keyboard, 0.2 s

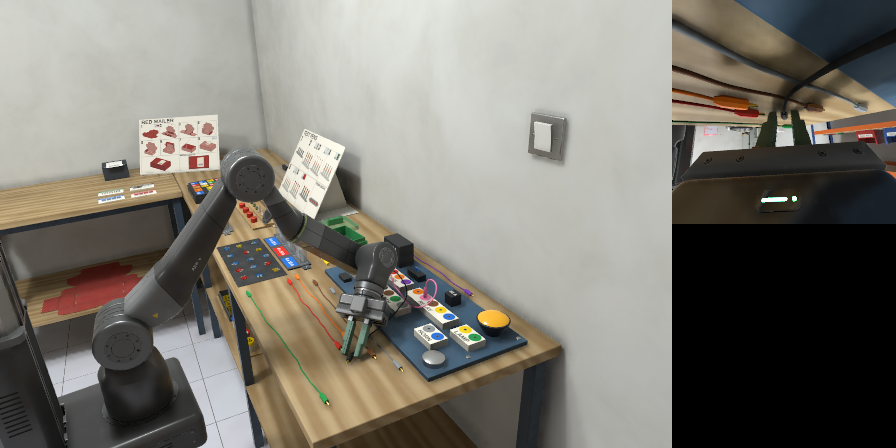R -6 667 886, -32 64 -69, 91 0 -42, 20. Base. Camera 1483, -2 38 92, 100 6 0

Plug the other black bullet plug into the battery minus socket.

> x20
